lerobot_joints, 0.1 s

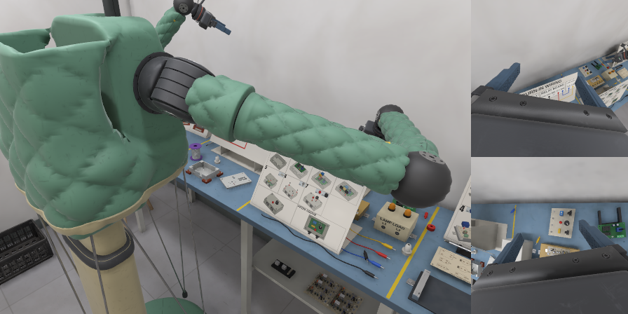R joints 52 68 -61 98 -99 48 11, 836 -465 261, 49 34 -80, 30 -93 -21, 110. L joints 50 47 -18 128 -118 83 16, 728 241 657, 74 -45 -51, -56 -82 -9, 110. Torso joints 867. Base. Camera -373 -815 840, 65 59 -49, 67 -74 -1
{"right_j1.pos": 51.6, "right_j2.pos": 67.7, "right_j3.pos": -60.6, "right_j4.pos": 98.1, "right_j5.pos": -99.2, "right_j6.pos": 48.4, "right_j7.pos": 11.2, "right_grip.pos": 100, "left_j1.pos": 50.2, "left_j2.pos": 46.7, "left_j3.pos": -18.1, "left_j4.pos": 128.1, "left_j5.pos": -117.5, "left_j6.pos": 82.8, "left_j7.pos": 15.9, "left_grip.pos": 100, "t1.pos": 866.8, "forward.pos": 0.0, "left.pos": 0.0, "turn_left.pos": 0.0}

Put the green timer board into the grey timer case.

{"right_j1.pos": 56.3, "right_j2.pos": 68.0, "right_j3.pos": -68.6, "right_j4.pos": 94.8, "right_j5.pos": -98.4, "right_j6.pos": 46.3, "right_j7.pos": 9.9, "right_grip.pos": 100, "left_j1.pos": 50.4, "left_j2.pos": 46.7, "left_j3.pos": -18.1, "left_j4.pos": 128.1, "left_j5.pos": -117.4, "left_j6.pos": 82.9, "left_j7.pos": 15.9, "left_grip.pos": 100, "t1.pos": 865.2, "forward.pos": 0.2, "left.pos": 0.2, "turn_left.pos": 0.0}
